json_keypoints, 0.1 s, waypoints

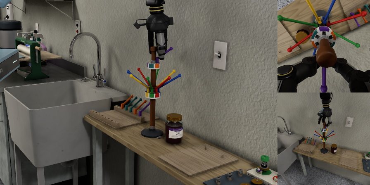R 791 164 366, 13 6 -99, -1 100 6, 1, tips 0 -13 175, 30 100 175, 0 12 177, -30 103 173. Camera 579 -1423 612, 7 96 -25, 100 -7 1
{"arm": {"points": [775.1, 156.2, 485.0, 791.3, 153.3, 365.7, 791.1, 174.2, 367.0], "thumb": [0.0, -12.6, 174.5], "index": [30.3, 99.8, 174.7], "middle": [0.0, 11.7, 177.0], "ring": [-30.3, 103.0, 173.4]}}

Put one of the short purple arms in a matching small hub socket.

{"arm": {"points": [766.3, 156.3, 477.5, 789.2, 154.1, 359.3, 788.8, 174.1, 360.6], "thumb": [0.0, 12.0, 161.8], "index": [30.3, 99.5, 174.9], "middle": [0.0, -27.3, 153.1], "ring": [-30.3, 108.1, 169.9]}}
